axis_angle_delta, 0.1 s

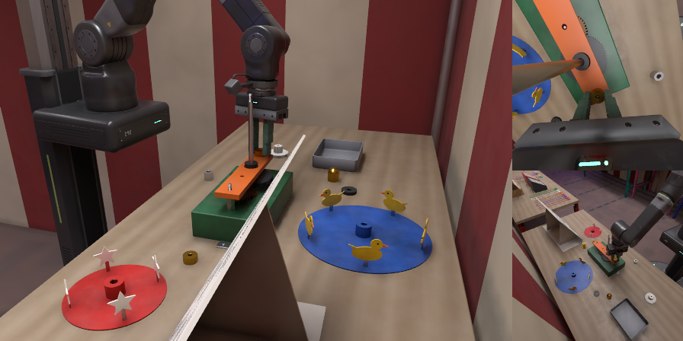R 577 -96 114, 1 -7 -100, -98 20 -2, 24. Base. Camera 959 -911 426, -40 83 -38, 90 43 -1

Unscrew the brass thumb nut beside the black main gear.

position: 0.0 0.0 -0.1; rotation: 0.60 -0.72 -0.34 0.1; gripper: 3.8
